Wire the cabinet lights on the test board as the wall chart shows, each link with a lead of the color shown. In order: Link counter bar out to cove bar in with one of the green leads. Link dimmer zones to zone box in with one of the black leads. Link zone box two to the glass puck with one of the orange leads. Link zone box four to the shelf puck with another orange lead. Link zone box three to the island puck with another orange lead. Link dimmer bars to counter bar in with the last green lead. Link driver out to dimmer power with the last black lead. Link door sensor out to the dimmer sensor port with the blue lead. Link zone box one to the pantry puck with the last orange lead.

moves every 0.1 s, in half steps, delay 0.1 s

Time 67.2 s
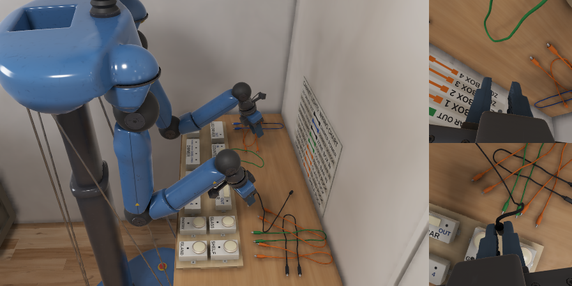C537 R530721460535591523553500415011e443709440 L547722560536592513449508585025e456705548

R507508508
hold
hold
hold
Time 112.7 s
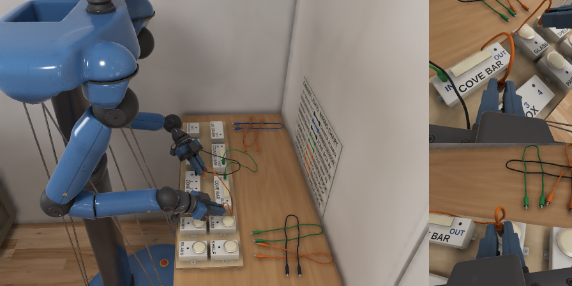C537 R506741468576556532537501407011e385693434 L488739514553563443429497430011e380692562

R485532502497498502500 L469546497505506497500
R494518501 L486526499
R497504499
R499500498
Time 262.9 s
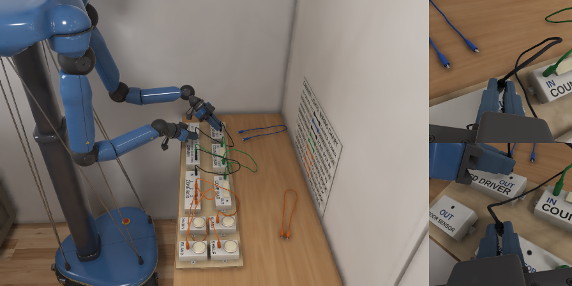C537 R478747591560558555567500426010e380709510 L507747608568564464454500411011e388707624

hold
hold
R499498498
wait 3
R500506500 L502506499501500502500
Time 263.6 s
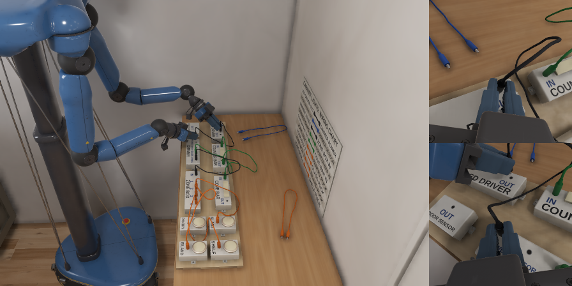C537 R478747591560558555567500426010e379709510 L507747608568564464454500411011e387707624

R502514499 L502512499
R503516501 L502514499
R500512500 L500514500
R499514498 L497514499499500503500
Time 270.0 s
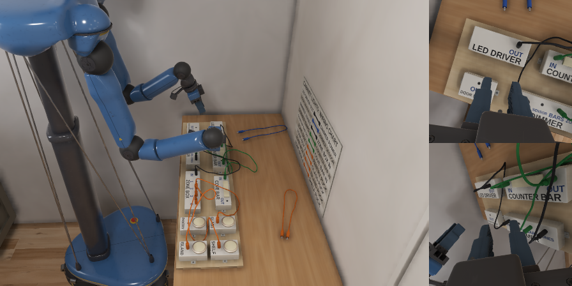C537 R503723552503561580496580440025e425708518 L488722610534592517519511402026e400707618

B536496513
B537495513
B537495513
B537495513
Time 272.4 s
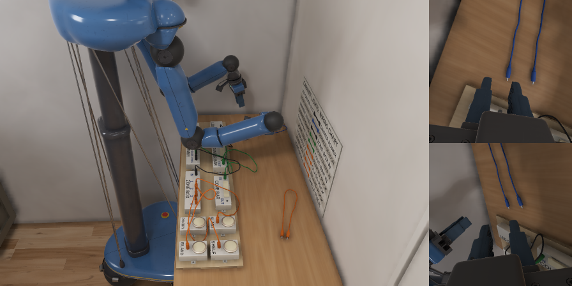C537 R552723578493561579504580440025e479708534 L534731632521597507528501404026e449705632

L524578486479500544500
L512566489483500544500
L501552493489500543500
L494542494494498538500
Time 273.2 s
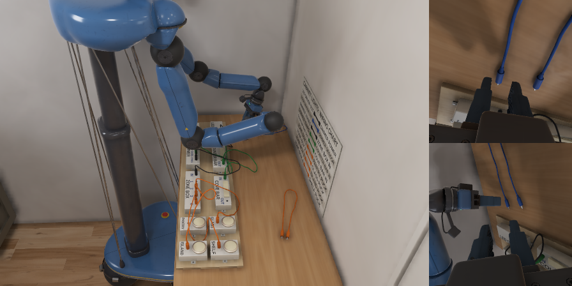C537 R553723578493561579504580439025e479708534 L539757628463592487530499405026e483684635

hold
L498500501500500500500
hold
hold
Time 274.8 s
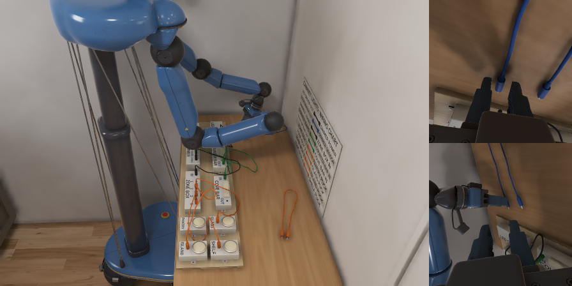C537 R553723578493561579504580440025e479708534 L536763627460591487531500405026e485682634

L495510498
L497506499
L499504498500498500475
hold
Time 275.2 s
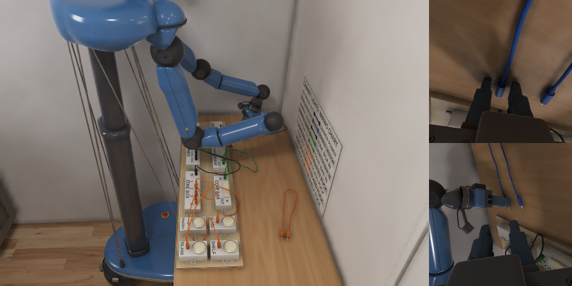C537 R552723578493561579504580440025e479708534 L535765627460591487531500405026e484682634

L500502500500500500500
L498502501
hold
hold
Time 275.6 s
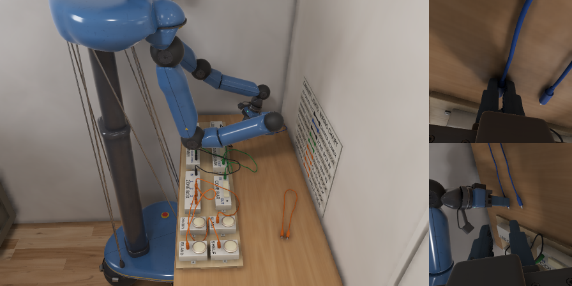C537 R553723578493561579504580440025e479708534 L535765626460591487531500405011e484682634

hold
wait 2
R497512523502492508500 L501478513498514501500
R492528548503484517500 L503458530497526502500
R490544572497478523500 L506460556497528499500
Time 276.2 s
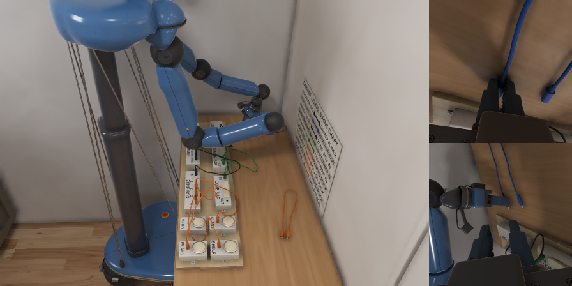C537 R552724580490560580503580440025e480708535 L535763628459591488527499404011e484683635

R488558589489474525500 L506472581502524495500
R485570593477470524500 L506486593505522488500
R483574589467470523500 L506494593505522484500
R480574575455468518500 L503498579504524482500
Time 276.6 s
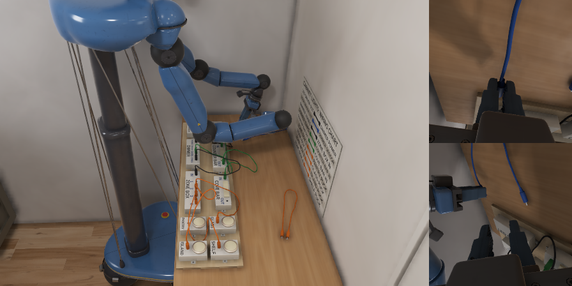C537 R550734596467561573501577436025e492704541 L536757641461592495510499401011e481686639

R481570556444466510500 L502500556501526481500
R485556536439468502500 L499502528500518488500
R487542518440468495500 L499500507
R490532506445468487500
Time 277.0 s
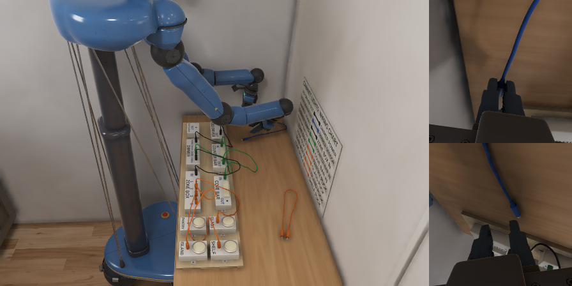C537 R546751611445576535512549414025e508693559 L537757656473596502492500400011e474691643

R492524502450470484500
R496516500462476485500
R497508499474482487500
R497504499486490492500
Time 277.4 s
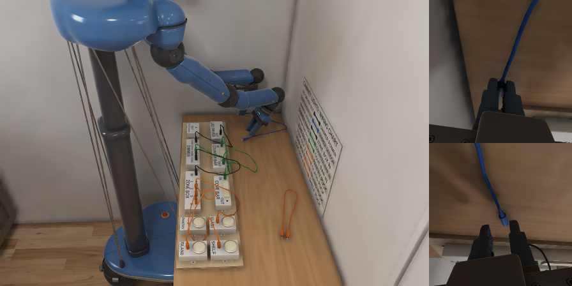C537 R544758613451586487537507408025e512682574 L537757656473596503491500400011e474691643

hold
hold
hold
hold
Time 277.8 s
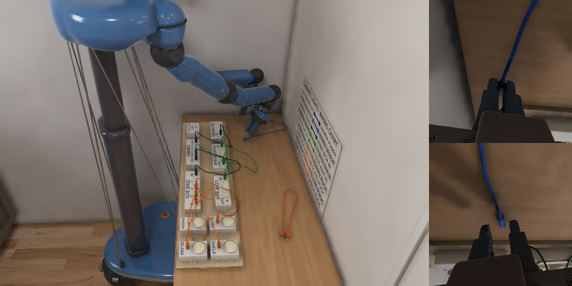C537 R543758613455587479542500409025e512681577 L537757656473596502491500400011e474691643

hold
R497500499
hold
hold
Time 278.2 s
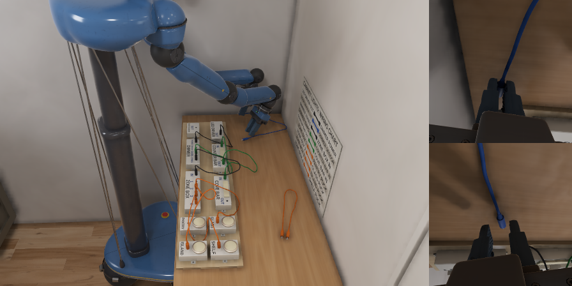C537 R543758613454587479542500409025e512681577 L537757656473596502491500400011e474691643

hold
R494508497500498500500
R484518493
R482524492500498500500
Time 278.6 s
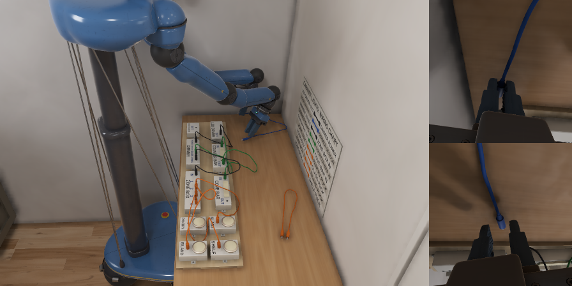C537 R543759612455587479542500409025e511682576 L537757656473596502491500400011e474691643

R485524494
R491518496
R494510497
R496506497
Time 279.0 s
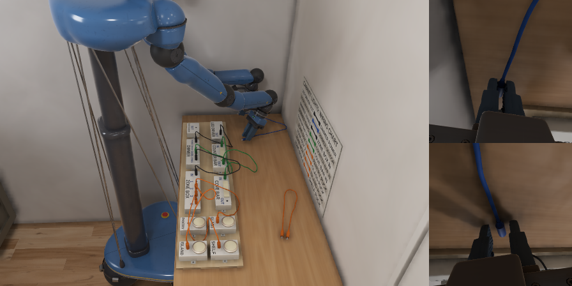C537 R540764611455587479543500410025e509684576 L537757656473596502491500400011e474691643

R497504499500500500475
hold
hold
hold
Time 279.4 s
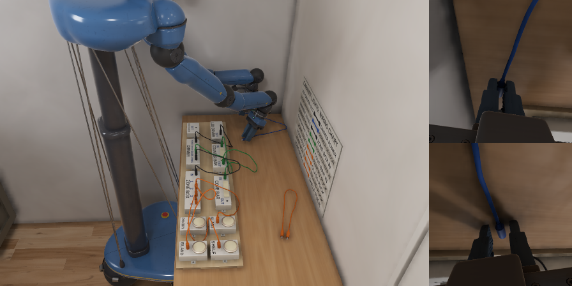C537 R539765610455587479543500410025e509684575 L537757656473596502491500400011e474691643

hold
hold
R500500500
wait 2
R502486499512506505500 L502482499502500495500
R509468500524514510500 L506462499502500487500
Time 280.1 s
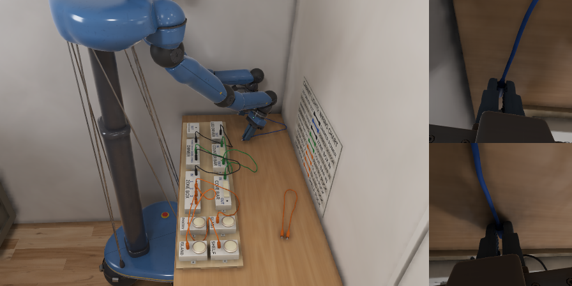C537 R539765610455586478543500410010e509684576 L537757656473596502491500400011e474691643

R527454503538518502500 L515446494502500478500
R545442507547518490500 L526432490501500470500
R558426506546514477500 L538424486502502462500
R568412503540512464500 L548420483500504459500
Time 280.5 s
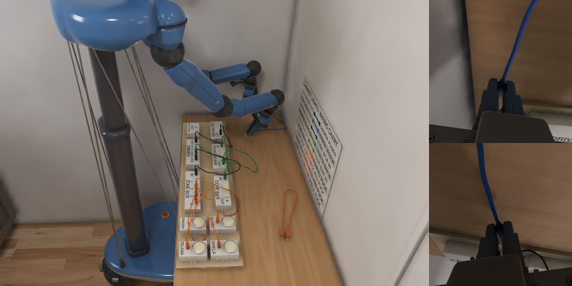C537 R545755612454588507532525409010e506692564 L541746655490599504491503400011e468695642

R566408486529512454500 L552424483496506456500
R557410466522514449500 L553430480496508456500
R551414451515518444500 L553432473497510454500
R548416442511522441500 L554432465495510450500
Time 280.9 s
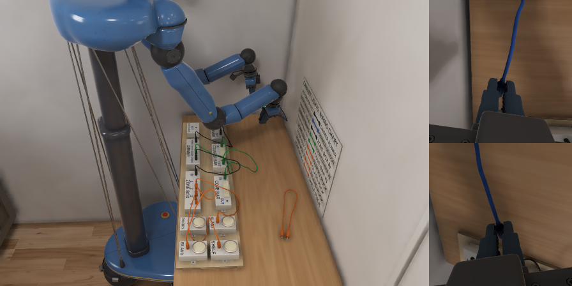C537 R559736608486593533534536413010e498700554 L552729651522597503488505401011e464698640

R545420434507524439500 L555434463494510448500
R542426431504526438500 L556436460491510448500
R542432431503528439500 L556442460490508446500
R541438434500528438500 L556448464490506444500
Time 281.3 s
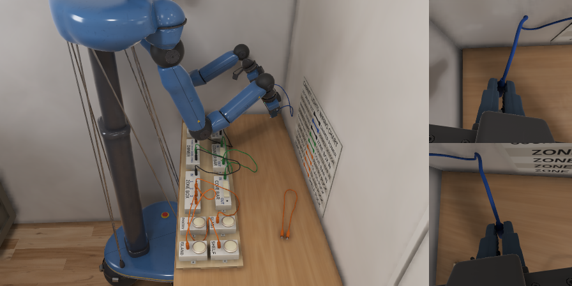C537 R569718594534586537533526409010e485706545 L564714643557582496483507402011e459701638

R543446442496522436500 L551458469489504447500
R544452455493518433500 L547466474487500448500
R534464470489512440500 L533478482488498454500
R519478485487504448500 L516490491489496463500
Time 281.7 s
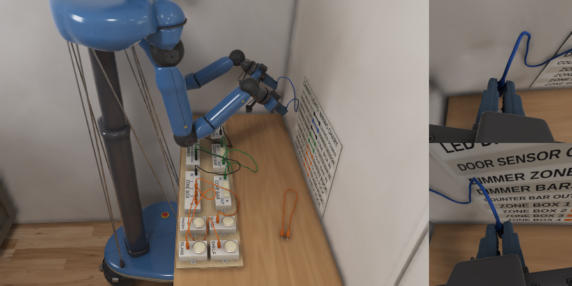C537 R578706582575561526525510404010e470709539 L576704636585552488483505402011e453703637

R509490495490500465500 L505496497492496477500
hold
R500500500
L501502502
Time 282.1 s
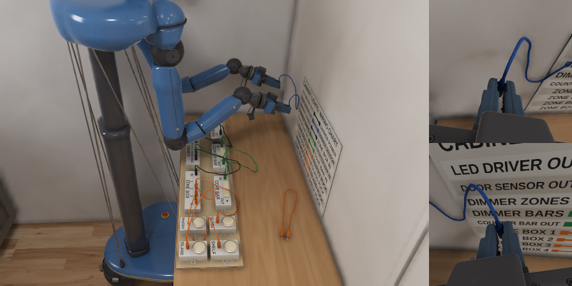C537 R581703580589541522525497403010e462710536 L578702635593535488486503401011e447705636

hold
hold
B499500500
B492502501
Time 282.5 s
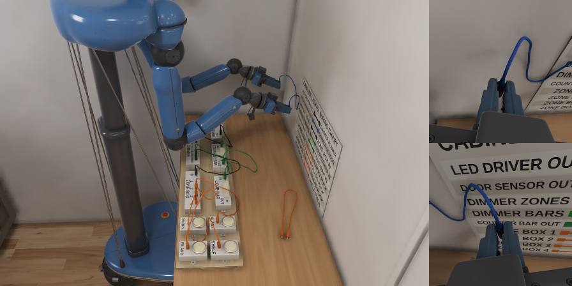C537 R581703580589541522525497403010e462710535 L578703635593535488486503401011e447705636

B481505502
B470508503
R487492498501500497500 L487492498501500497500 B460510503
B451512504
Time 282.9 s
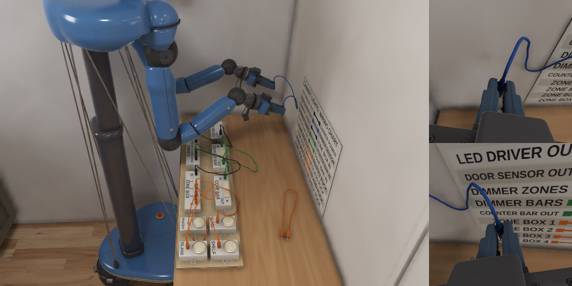C537 R572704580588541522526497403010e454710535 L569704635593536488487503401011e440705636

B445513505
R495496498 B441514506
L500498500 B439515506
B439515505
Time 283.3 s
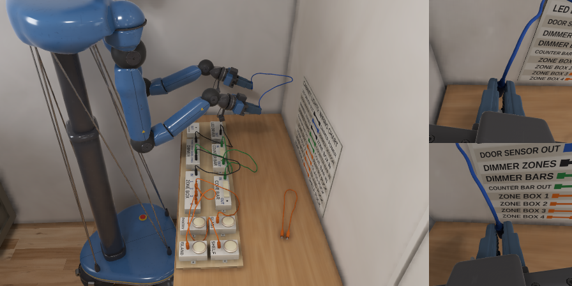C537 R549703578588540524527497404010e430710531 L545703633593535490488503401011e414705632

B442515505
B447514505
B453512504
B461509504
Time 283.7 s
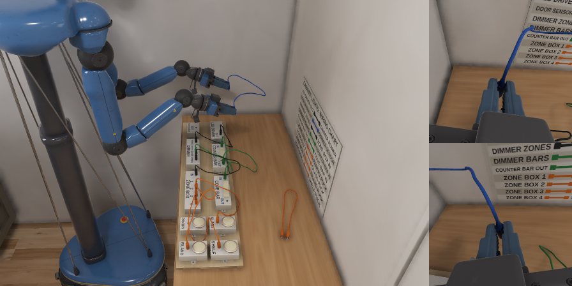C537 R519703576588540525528497404010e405710527 L514702631593535491490503401011e387705628

B472507503
B483504502
hold
hold
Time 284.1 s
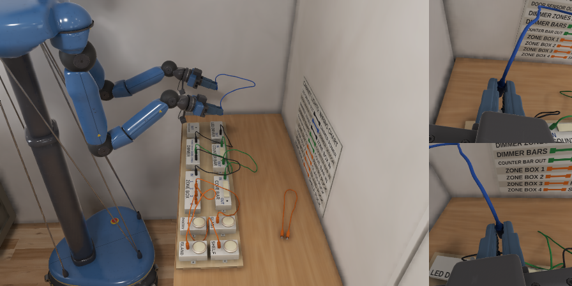C537 R507703575588540526529497404010e392710525 L502702629594535492491503400011e373705625

hold
hold
hold
hold
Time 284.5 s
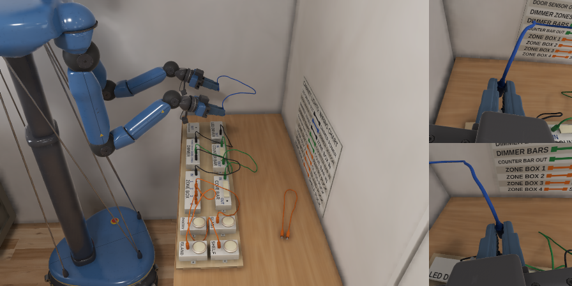C537 R510704575588541526529497404010e392710525 L504703630593535492490503400011e373705625

hold
hold
hold
hold
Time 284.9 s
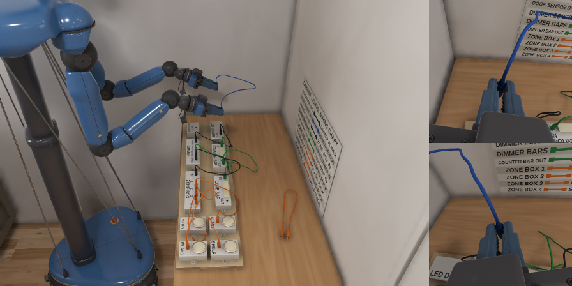C537 R508703575588540526529497404010e392710525 L503702630593535492491503400011e373705625

hold
hold
hold
hold
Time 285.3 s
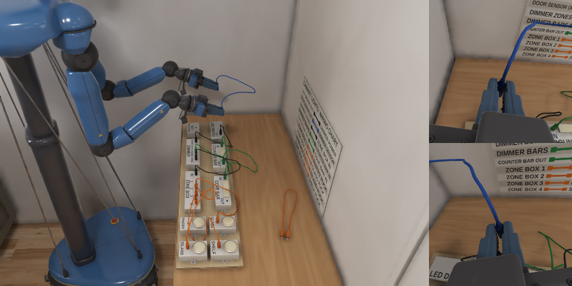C537 R509703575588540526529497404010e392710525 L504703630593535492490503400011e373705625

hold
hold
hold
R497528502499502503500 L497528499499500503500
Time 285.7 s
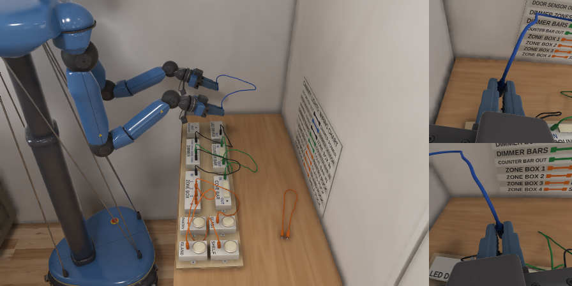C537 R509703575588540526529497404010e392710525 L504703630593535492490503400011e373705625

R490562503497502506500 L492560498499502507500
R470586508496500509500 L476586490499502507500
R448598513496498509500 L457598485498504505500
R427596517497494506500 L436600480497504504500
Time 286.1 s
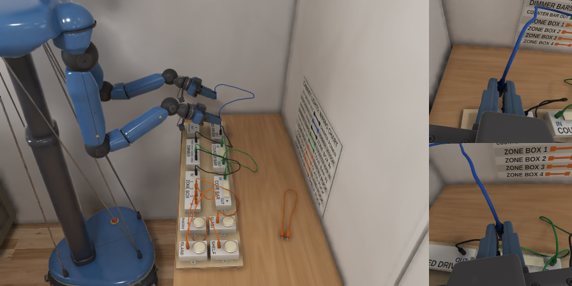C537 R506715576586545524529497404010e388710523 L502714629592539491490502401011e369706625

R414588518498490505500 L423594476497504504500
R410584516501490506500 L421588477
R420580512503490505500 L429582480499502503500
R443570509505492504500 L449568487499500503500
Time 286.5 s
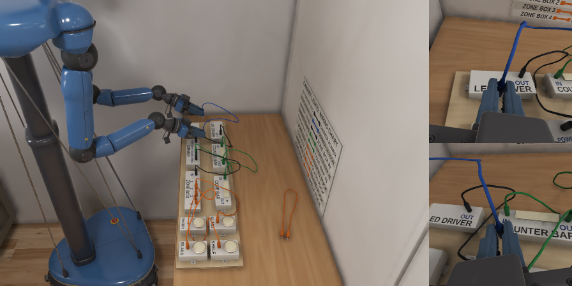C537 R488736580583549528534497406010e377708514 L486736624591541488487500401011e354709623

R467554502505494504500 L469552494499500503500
R487530501 L486530499
hold
hold
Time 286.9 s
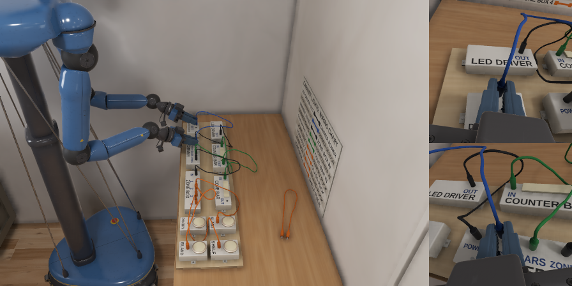C537 R480748580580550533538500408010e373707509 L478748622590542488487500401011e347710622

hold
hold
hold
R497504499 L500504500
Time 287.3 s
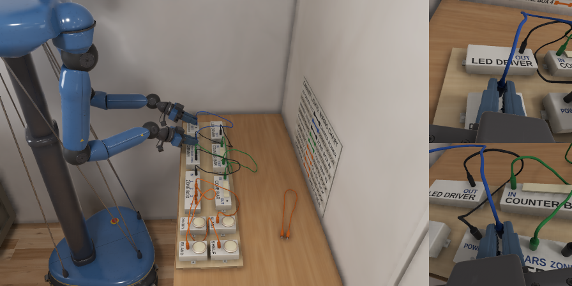C537 R480748581580550533538500408010e373707509 L478747622590542488487500401011e347710622

R496508497499500498500 L497508499
R497512499 L497510499
R497512499 L497512499
R499514498498500501500 L497514499501500502500
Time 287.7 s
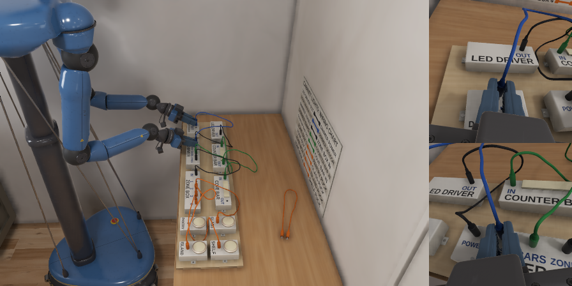C537 R479749580580550533538500408010e373707509 L478749622590542488487500401011e347710622

R500518496497500504500 L497518499502500503500
R499524494 L497524499500500504500
R498528492498502505500 L495530498
R498526492497502506500 L495530498499502507500
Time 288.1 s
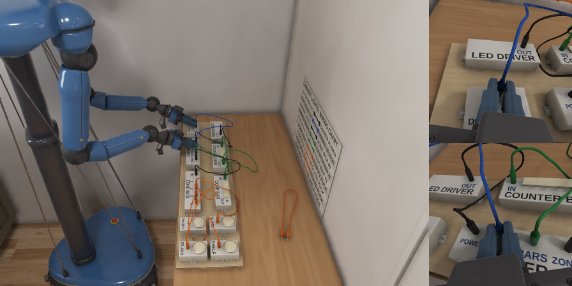C537 R479751580580549534539500408010e373707509 L477751622590542488487500401011e347710622

hold
hold
R501506497497502504500 L500508500500500504500
R502498499498500501500 L502498499501500502500
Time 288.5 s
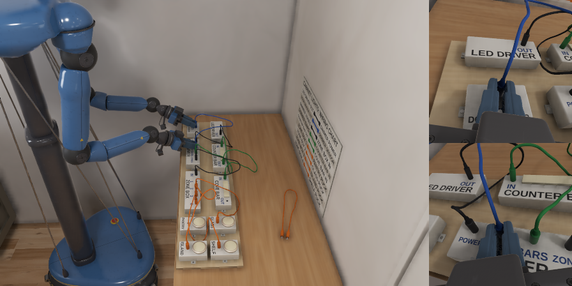C537 R479752580580550533539500408010e373707509 L477752622590542488486500401011e347710622

R502496499 L503496501
hold
L502496499499498498500
hold
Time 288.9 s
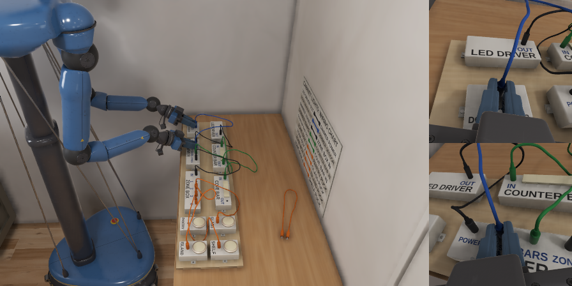C537 R479752580579551533539500408010e373707509 L477752622589543488486500401011e347710622

hold
R500500500500500500500
hold
hold
hold
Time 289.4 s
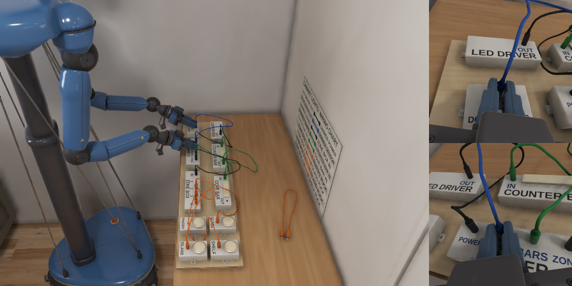C537 R479752580579551533539500408010e373707509 L477752622589543488487500401011e347710622

R500500500500500500510 L502496499501500497510
R500500500500500500509 L502496499501500497509
hold
hold
R499500498 L497502499
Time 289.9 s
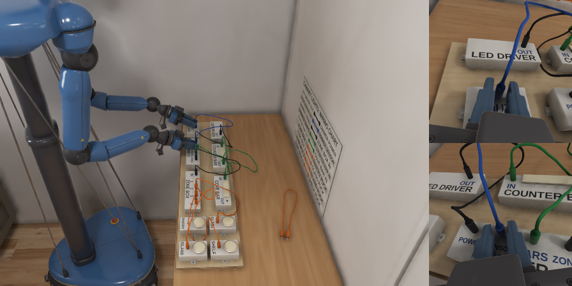C537 R479752580579551533539500408020e373707509 L478751622590542489487500401020e347710622

R491492496 L479494503499502503500
R477484492 L456482506499502507500
R463480486498502501500 L444474506490498506500
R452480479 L445466503475492505500
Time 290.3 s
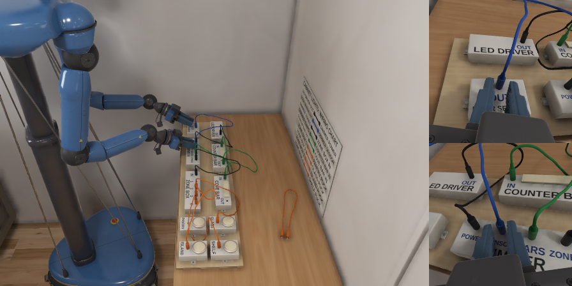C537 R477751580579551533539500408019e372706507 L473750623589545488486500401020e343710622

R459470479489496497500 L463458500457488510500
R478456485476492493506 L487454493443486518506
R500448488466492492500 L502456487438488525500
R518450488460494495500 L511460483438490528500
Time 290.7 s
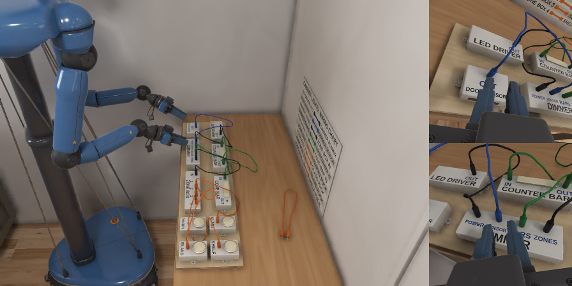C537 R468742575580552529541486410019e368703500 L465740622585548479498464407020e336709620

R534452488455498497500 L516462480440492531500
R547454485454500500500 L516462475442494537500
R555458483455502505500 L517464472445494542500
R560462480455504509500 L517468470449494544500
